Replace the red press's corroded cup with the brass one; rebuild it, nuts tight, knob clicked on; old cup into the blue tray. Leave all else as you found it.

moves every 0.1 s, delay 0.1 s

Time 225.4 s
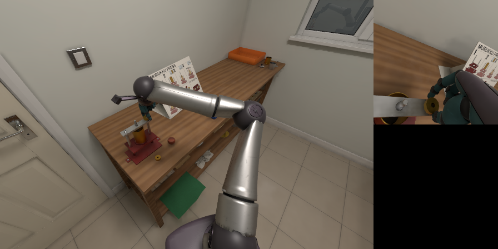C544 R454616382500600500465500594006t502533624i525563626m506545569r490541563l478541557e552579338

Rt517512497i494486495
Rt515513496
Rt511495501i497502500
Rt509492501i498505500
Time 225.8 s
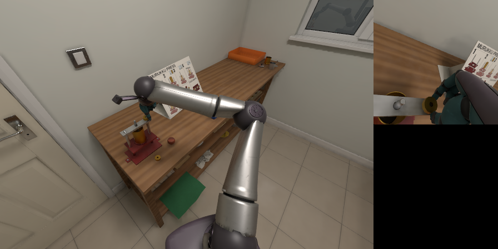C544 R454616382500600500465500594008t509531624i516564625m506545569r490541563l478541557e552579338

Rt508492501i499507500
Rt501496500i502504500
Rt491499500i508501500
Rt484504500i514496500
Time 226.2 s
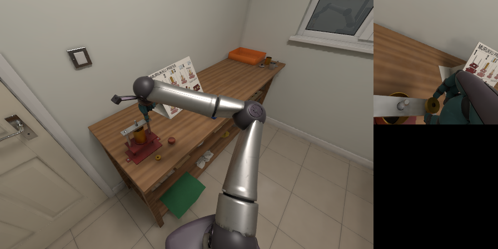C544 R454616382500600500465500594019t515523625i516571626m506545569r490541563l478541557e552579338

Rt483508500i515492500
Rt491509500i509491500
Rt501511500i500489499
Rt510514499i493486497
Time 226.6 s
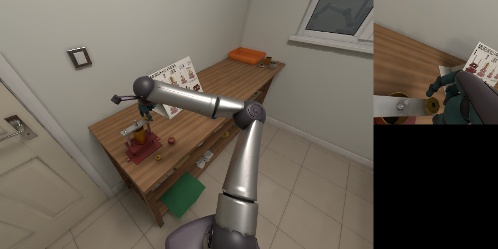C544 R454616382500600500465500594008t497531625i532562626m506545569r490541563l478541557e552579338

Rt512515498i491485495
Rt513509499i493488496
Rt513508499i493488496
Rt514509498i493488495
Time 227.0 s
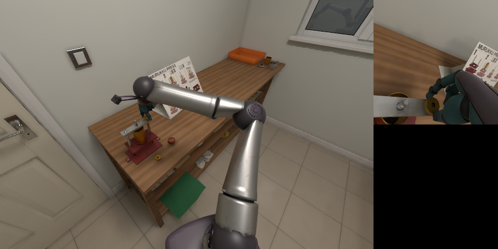C544 R454616382500600500465500594004t501534625i529561626m506545569r490541563l478541557e552579338

Rt514510497i492488494
Rt515511496i493488494
Rt515512496i493487495
Rt515513496i494486495
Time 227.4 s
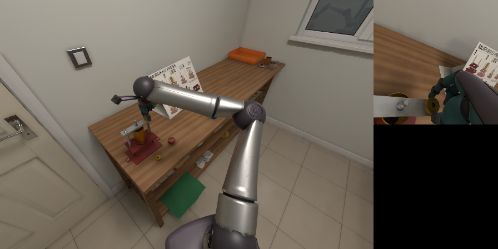C544 R454616382500600500465500594009t505531624i523564626m506545569r490541563l478541557e552579338

Rt515514496i495485495
Rt513515496
Rt508497500i498503500
Rt507494500i499506500
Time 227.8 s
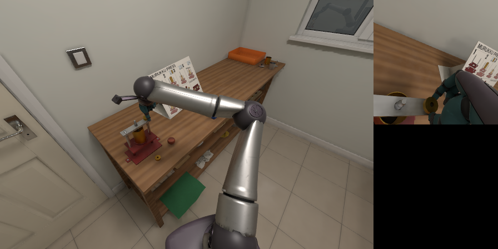C544 R454616382500600500465500594010t511530624i515564625m506545569r490541563l478541557e552579338

Rt505493500
Rt496497500i505503500
Rt487502500i512498500
Rt483507500i516494500
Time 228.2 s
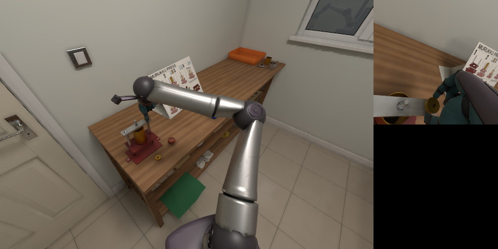C544 R454616382500600500465500594020t513523624i518570625m506545569r490541563l478541557e552579338

Rt487509500i512491500
Rt497510500i504491499
Rt506513500i495488498
Rt512515499i492485496
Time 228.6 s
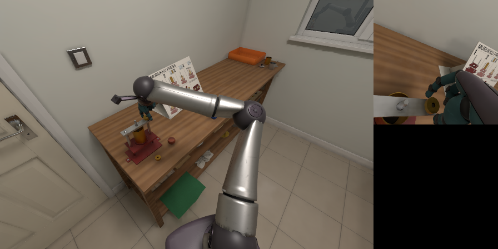C544 R454616382500600500465500594004t500534625i531560625m506545569r490541563l478541557e552579338

Rt513509500i493488497
Ri493488496
Rt513509498
Rt513510497i492488494
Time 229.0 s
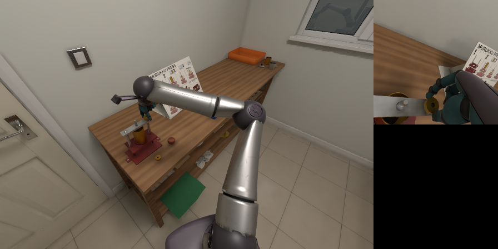C544 R454616382500600500465500594005t502533625i529561626m506545569r490541563l478541557e552579338

Rt515511496i492488494
Rt515511496i492488494
Rt515513496i493487495
Rt515514496i494486495
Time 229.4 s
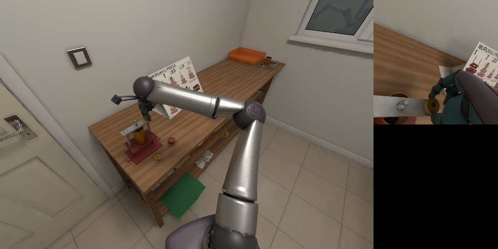C544 R454616382500600500465500594010t506530624i520565625m506545569r490541563l478541557e552579338

Ri497485496
Rt508497500i497501500
Rt508494500i499504500
Rt506493500i499506500
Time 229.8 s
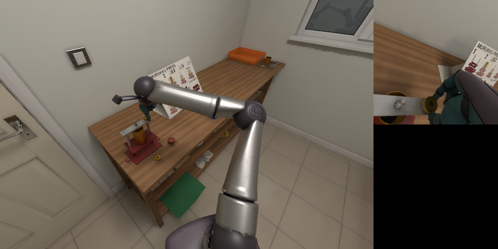C544 R454616382500600500465500594013t512528624i515566625m506545569r490541563l478541557e552579338

Rt499497500i503504500
Rt490500500i510500500
Rt484505500i515495500
Rt484508500i514492500
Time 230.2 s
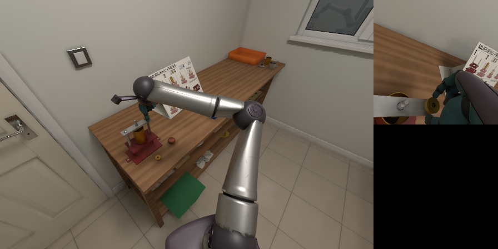C544 R454616382500600500465500594019t509524624i522570626m506545569r490541563l478541557e552579338

Rt492509500i507491499
Rt503512500i498489498
Rt511515499i493486496
Rt512514499i492485496
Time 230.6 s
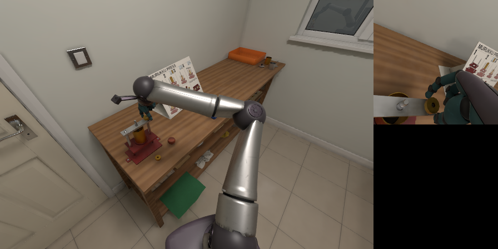C544 R454616382500600500465500594003t499534625i531560625m506545569r490541563l478541557e552579338

Rt513508500i493488497
Rt513508499i492489496
Rt513509498
Rt514510497i492488495
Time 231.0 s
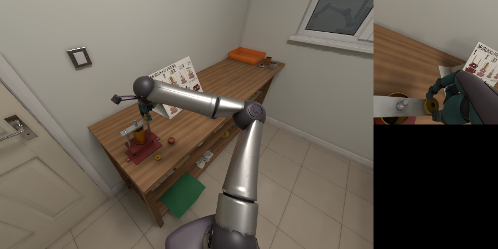C544 R454616382500600500465500594005t502533625i528562626m506545569r490541563l478541557e552579338

Rt515511497i492488495
Rt516512496
Rt515513496i494486495
Rt515514496
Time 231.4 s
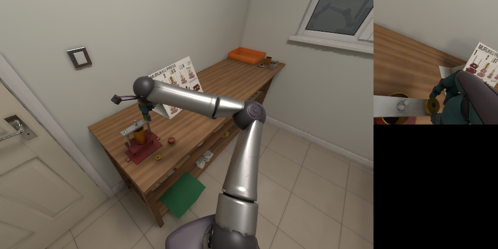C544 R454616382500600500465500594010t506530624i520565626m506545569r490541563l478541557e552579338

hold
Rt508495501i498503500
Rt508493500i499506500
Rt504493500i500506500
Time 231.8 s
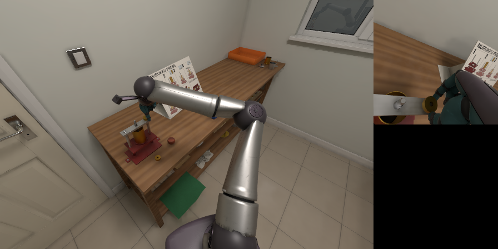C544 R454616382500600500465500594016t514526625i515568626m506545569r490541563l478541557e552579338

Rt495498500i507502500
Rt486503500i513497500
Rt483507500i515493500
Rt488509500i510492500
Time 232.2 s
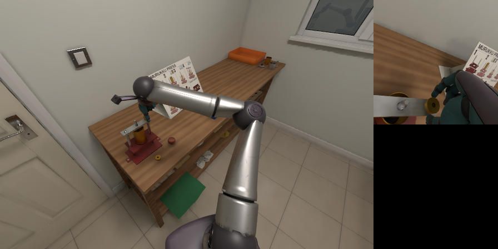C544 R454616382500600500465500594017t505525625i525568626m506545569r490541563l478541557e552579338

Rt499511500i502490499
Rt509514499i495487497
Rt512515498i492485495
Rt513509499i493488496
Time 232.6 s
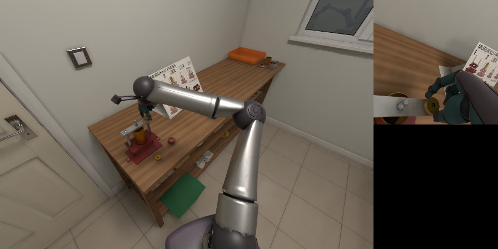C544 R454616382500600500465500594003t500535625i531560626m506545569r490541563l478541557e552579338

Rt513508499i493488496
Rt513508499i492488496
Rt514509498i492488495
Rt515510497i492488495
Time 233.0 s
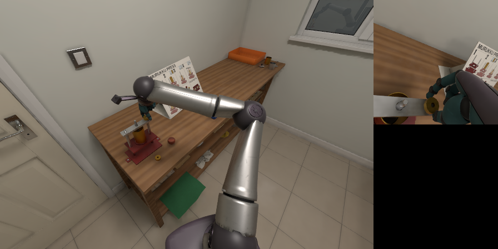C544 R454616382500600500465500594005t502534624i527562626m506545569r490541563l478541557e552579338

Rt516510496i493487494
Rt517511497i493486495
Rt516512497i495486495
Rt515512497
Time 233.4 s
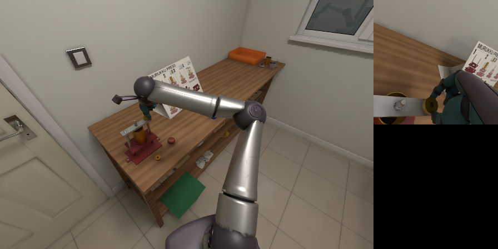C544 R454616382500600500465500594007t505533623i518564625m506545569r490541563l478541557e552579338

Rt510494501i498503500
Rt510490501i499507500
Rt508491501i499507500
Rt498496500i504503500
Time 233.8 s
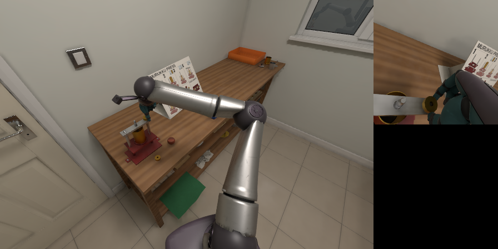C544 R454616382500600500465500594018t516524624i515569625m506545569r490541563l478541557e552579338

Rt488501500i511499500
Rt484506500i516494500
Rt486509500i514492500
Rt494510500i505491500
